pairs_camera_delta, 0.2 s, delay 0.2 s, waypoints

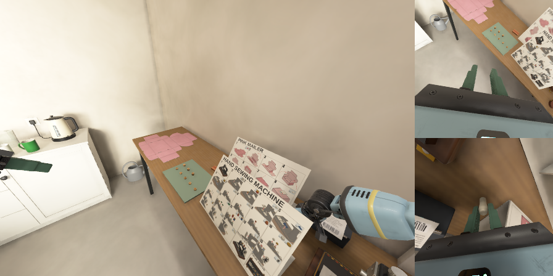R 403 389 623, -1 77 64, -100 4 -6, 20. L -407 67 331, 17 35 92, 97 12 -22, 30. Base. Camera 1464, 0 -89 -45

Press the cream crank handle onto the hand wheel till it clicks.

R: position x=+0 y=-8 z=-4 grip=-11 | L: position x=+0 y=-1 z=+0 | base forward=+0 left=+0 turn_left=+0.0
